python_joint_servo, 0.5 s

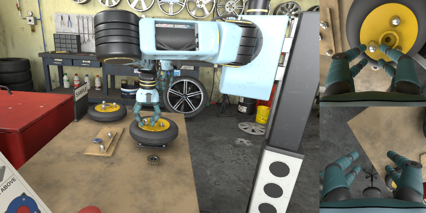R joints 103 47 -108 110 -85 78 153, 445 -166 171, 0 0 -100, 3 100 0, 58, tips 18 -37 131, 19 37 131, -19 37 131, -19 -37 131. L joints 93 50 -110 127 -100 74 -66, 359 150 105, 0 -1 -100, -80 -60 0, 25, tips 19 21 131, 19 -21 131, -19 -20 131, -19 20 131. Torso joints 723. Base. Camera -8 779 426, 42 -84 -34, -89 -46 5
right.servo_j([1.798, 0.812, -1.893, 1.922, -1.478, 1.366, 2.678])
right.gripper.move(0.058)
right.move_thumb(0.018, -0.037, 0.131)
right.move_index(0.019, 0.037, 0.131)
right.move_middle(-0.019, 0.037, 0.131)
right.move_ring(-0.019, -0.037, 0.131)
left.servo_j([1.621, 0.881, -1.922, 2.216, -1.741, 1.295, -1.147])
left.gripper.move(0.025)
left.move_thumb(0.019, 0.021, 0.131)
left.move_index(0.019, -0.021, 0.131)
left.move_middle(-0.019, -0.020, 0.131)
left.move_ring(-0.019, 0.020, 0.131)
torso.move(0.723)
base.move(0.000, 0.000, 0.000)

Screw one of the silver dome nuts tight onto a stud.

right.move_thumb(0.019, -0.038, 0.131)
right.move_index(0.019, 0.038, 0.131)
right.move_middle(-0.019, 0.038, 0.131)
right.move_ring(-0.019, -0.038, 0.131)
left.servo_j([1.546, 0.819, -1.844, 2.213, -1.768, 1.345, 0.218])
